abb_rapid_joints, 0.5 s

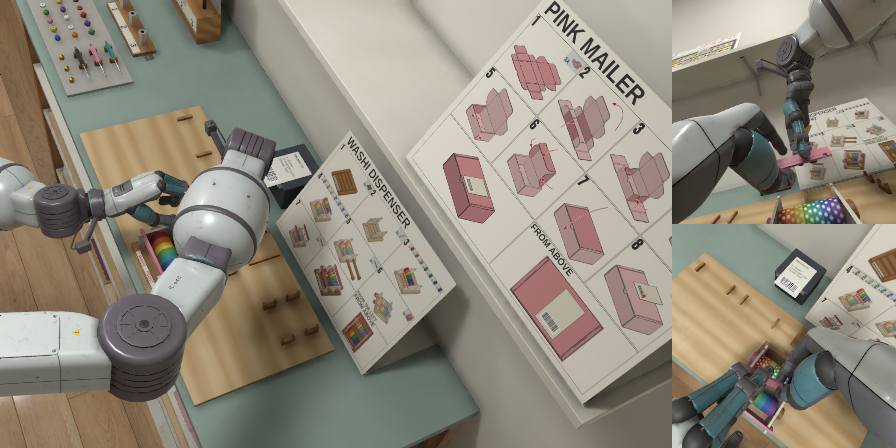R joints 107 22 -93 73 93 -79 44, 760 19 151, -64 5 -77, 76 17 -63, 1, tips 21 47 153, 30 68 155, 6 68 154. L joints 39 31 -42 116 -40 -44 85, 737 57 150, 77 -27 -58, -63 -14 -77, 15, tips 21 -34 154, 23 -83 155, 9 -55 90. Torso joints 476. Base. Camera 403 -839 1388, 39 48 -79, 88 -45 16
T_ROB_R: MoveAbsJ [106.6,21.6,-92.7,72.8,93.2,-78.8,44.3], vmax, fine, tool0;
T_ROB_R: g_MoveTo 0.7;
T_ROB_R: Set_thumb [21.5,46.9,153.0];
T_ROB_R: Set_index [29.5,67.9,154.7];
T_ROB_R: Set_middle [5.6,68.1,154.2];
T_ROB_L: MoveAbsJ [39.1,31.4,-41.8,116.4,-40.1,-44.5,85.4], vmax, fine, tool0;
T_ROB_L: g_MoveTo 14.6;
T_ROB_L: Set_thumb [21.4,-33.7,153.5];
T_ROB_L: Set_index [23.1,-82.6,155.4];
T_ROB_L: Set_middle [8.8,-54.9,90.3];
Set_torso [476.4];
Set_base [0.0,0.0,0.0];

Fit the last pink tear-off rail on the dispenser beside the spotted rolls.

T_ROB_R: MoveAbsJ [106.5,21.8,-92.6,73.2,93.0,-78.4,44.4], vmax, fine, tool0;
T_ROB_R: g_MoveTo 0.0;
T_ROB_R: Set_thumb [23.6,63.7,147.3];
T_ROB_R: Set_index [29.1,56.6,150.5];
T_ROB_R: Set_middle [5.9,63.3,152.2];
T_ROB_L: MoveAbsJ [39.8,35.0,-41.8,121.1,-31.7,-48.2,81.7], vmax, fine, tool0;
T_ROB_L: g_MoveTo 14.7;
T_ROB_L: Set_thumb [21.3,-33.9,153.5];
T_ROB_L: Set_index [23.0,-82.3,155.4];
T_ROB_L: Set_middle [8.8,-54.6,92.6];
Set_base [0.1,0.1,0.0];
